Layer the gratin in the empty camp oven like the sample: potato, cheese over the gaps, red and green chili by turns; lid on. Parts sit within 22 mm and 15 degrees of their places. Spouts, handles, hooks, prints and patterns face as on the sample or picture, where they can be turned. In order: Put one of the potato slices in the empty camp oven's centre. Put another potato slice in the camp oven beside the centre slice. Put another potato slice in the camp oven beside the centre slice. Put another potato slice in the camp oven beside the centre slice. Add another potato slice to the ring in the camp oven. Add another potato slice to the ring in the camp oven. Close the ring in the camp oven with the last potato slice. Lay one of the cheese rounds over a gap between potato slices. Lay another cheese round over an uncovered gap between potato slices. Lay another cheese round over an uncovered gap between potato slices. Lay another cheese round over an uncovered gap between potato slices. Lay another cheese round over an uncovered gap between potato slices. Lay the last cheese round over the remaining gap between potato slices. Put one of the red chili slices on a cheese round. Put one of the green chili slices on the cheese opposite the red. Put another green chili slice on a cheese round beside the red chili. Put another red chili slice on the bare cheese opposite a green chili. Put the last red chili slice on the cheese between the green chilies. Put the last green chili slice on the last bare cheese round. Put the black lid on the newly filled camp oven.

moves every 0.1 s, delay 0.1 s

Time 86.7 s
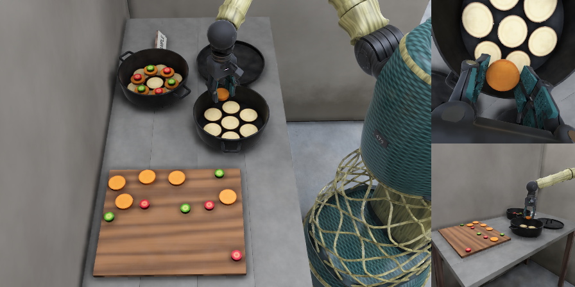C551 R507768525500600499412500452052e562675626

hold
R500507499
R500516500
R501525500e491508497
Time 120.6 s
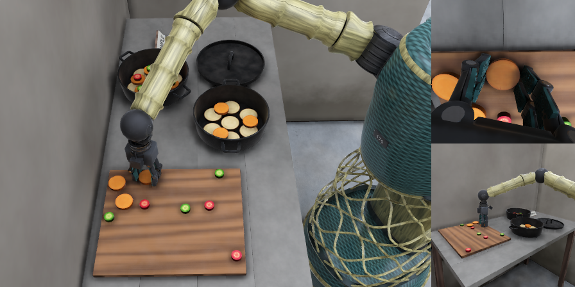C551 R449788453500600500596500472052e506690551

R501483500
R503475501
R506473504
R506480505
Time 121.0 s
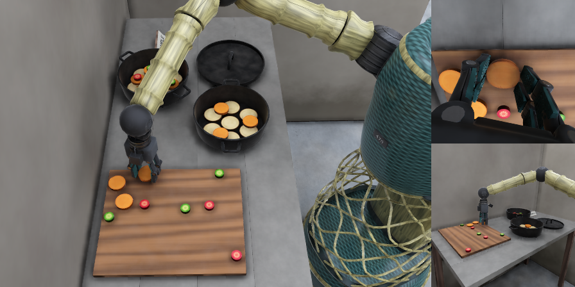C551 R450781454500600500596500472052e508685554

R503491502
hold
R500500499
hold
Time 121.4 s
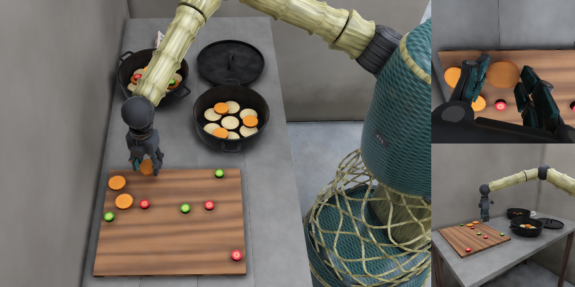C551 R451777455500600500596500472052e509684554

hold
R507496507500499500500e503501512
R515492516500498500500e507498524
R524486528500497500500e513493536
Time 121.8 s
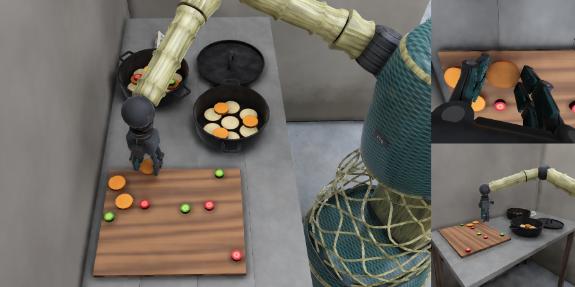C551 R454776458499600500596501473052e510684559

R532482534500495500500e518491544
R535482537500494499500e521493548
R535483538500495499500e523496548
R536485539500495499500e524499547
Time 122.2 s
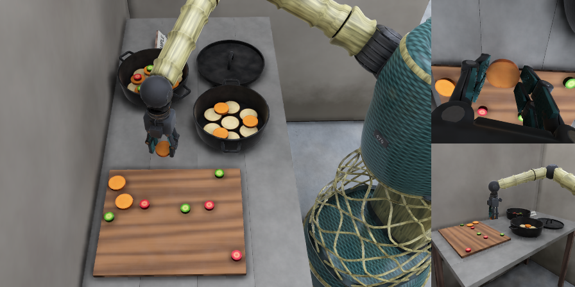C551 R468768474499600499598501480052e519681580

R536487540501494499500e525504548
R536490540501494499500e526508547
R536495539500495499500e527512546
R533498536500495499500e525515541
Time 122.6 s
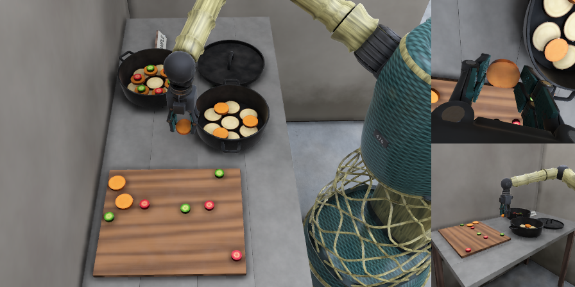C551 R481764490499600499599501488052e530684601

R530499532501495499500e523517537
R526501528501496499500
R523502525501497499500
R519504521501497499500
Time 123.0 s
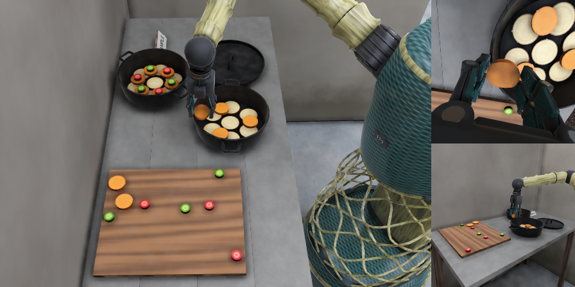C551 R494765505499600499600501495052e540692616

R516505516
R511507511500498499500
R506508507
R503505503
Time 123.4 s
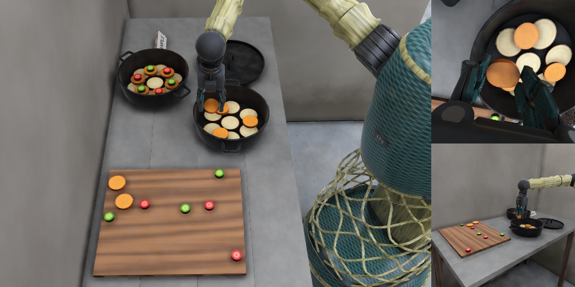C551 R499767510500600499600500498052e544697622

R501501500501500500500
hold
hold
hold
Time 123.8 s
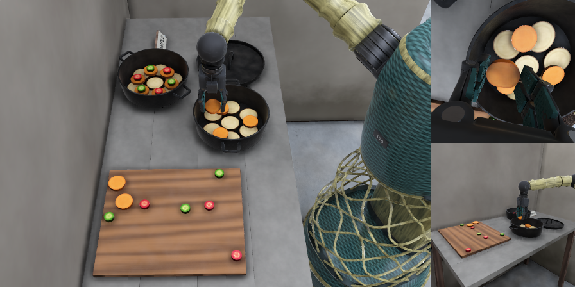C551 R499768511500600500600500498052e544697621

hold
R500500500
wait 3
R500507499
R500516499
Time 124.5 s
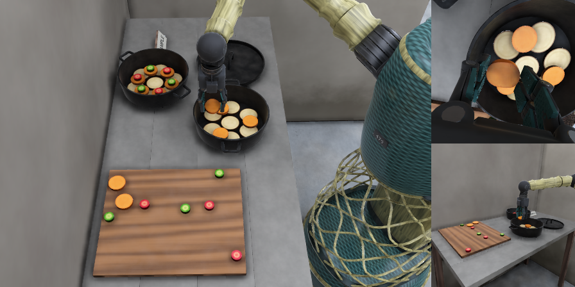C551 R499769511500600500600500498052e544697621

R500524499
R500528499e495510499
R501525500e496509499
R501519500
